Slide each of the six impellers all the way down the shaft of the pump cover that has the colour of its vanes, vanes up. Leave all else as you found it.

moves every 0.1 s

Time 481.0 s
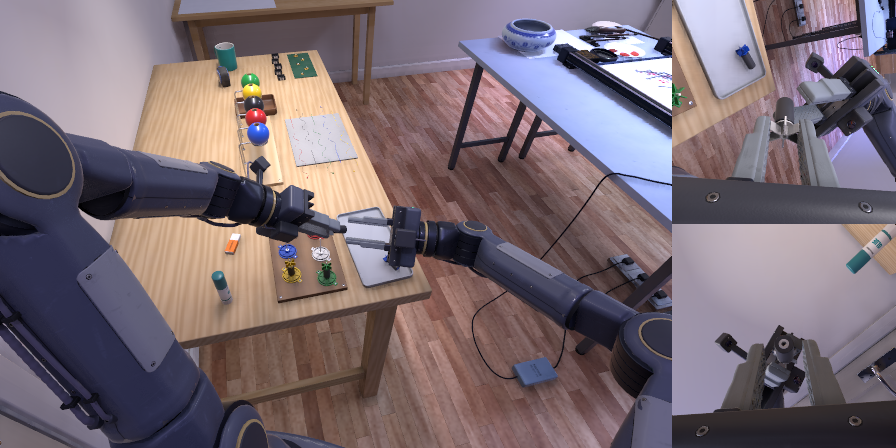C546 R506630369401496511489575435029e600612297 L497627366576562520565426483021e438539298

R530500495 L492505506493500511500
R521501496 L495511512491500514500
R511500498 L496514514490500515500
L496514515490499516500
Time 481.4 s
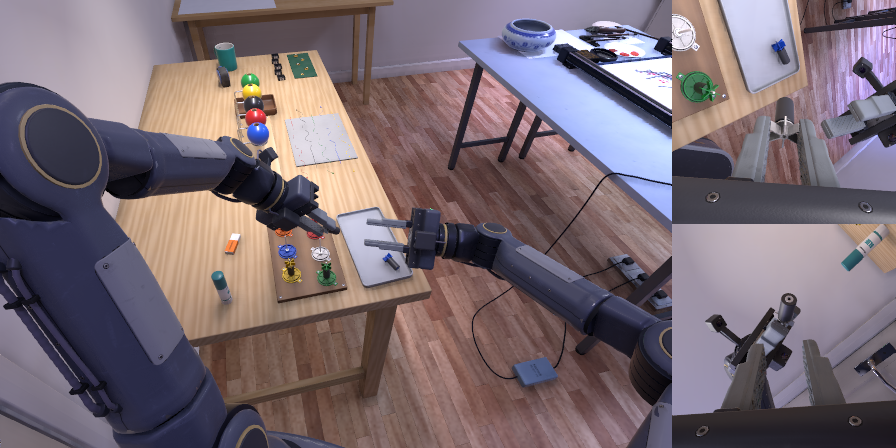C546 R513630368401496511489575435029e604611294 L494632372562577511578438492021e440540303

R500499498 L495514515490499516500
L496514515491499516500
L496514515491499516500
L496513515490500516500
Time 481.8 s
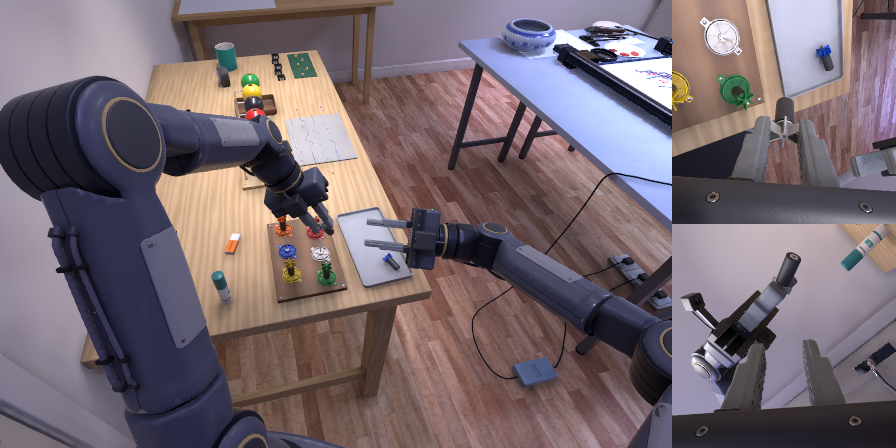C546 R513630368401496511489575435029e604611293 L492638378543590500590457500021e447543313

L496514515490500517500
L496514515490499517500
L496513514490499516500
L496513515490500516500
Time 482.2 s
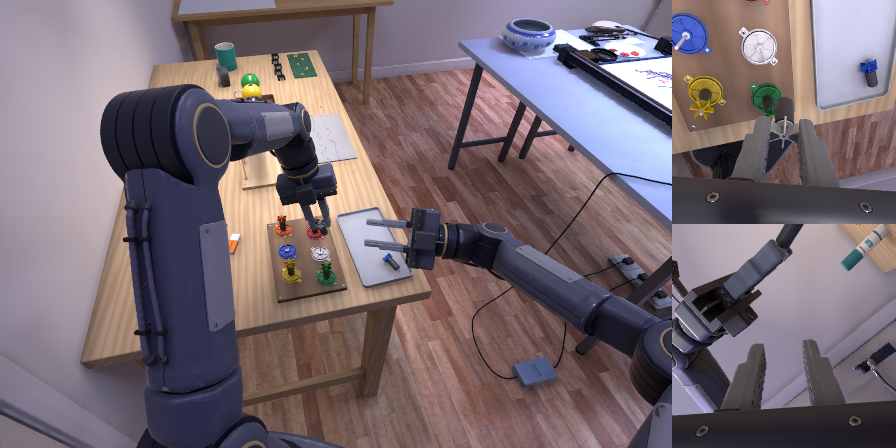C546 R513630368401496511489575435029e604611293 L491643384523596488597477505021e459550324

L496514515490500516500
L497513513491500514500
L497511509494500511500
L498509505497500506500
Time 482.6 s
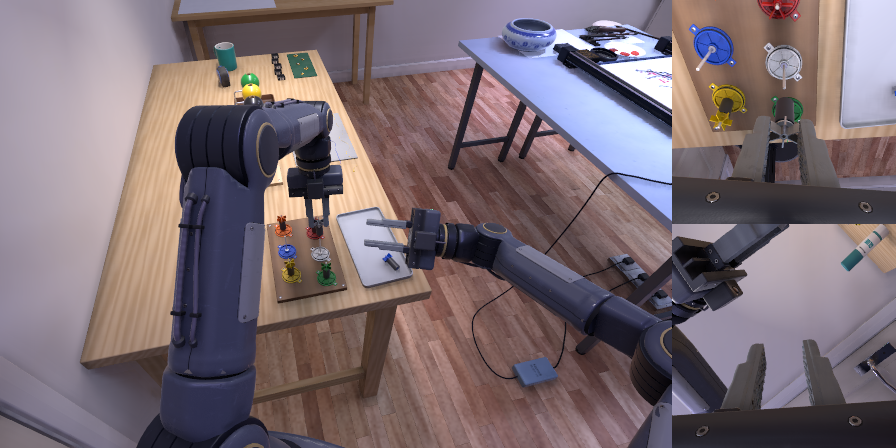C546 R512631368401496511489575435029e604611293 L489649390503597475600498506021e469560334

L500508501498500503500
L500506500
L500503499
hold
